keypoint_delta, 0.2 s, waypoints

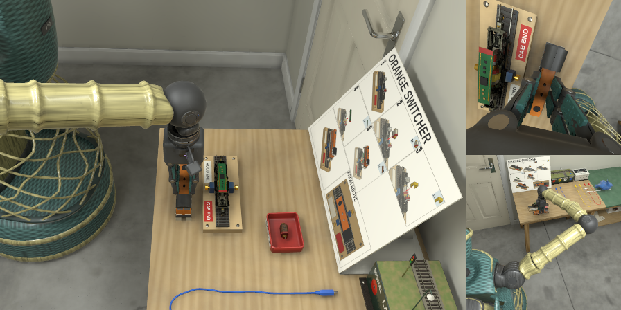R -51 851 681, 0 100 1, -100 0 -4, 22. Camera 1715, 5 74 67, 100 -7 0

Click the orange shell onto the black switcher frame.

R500501499479499500521499502
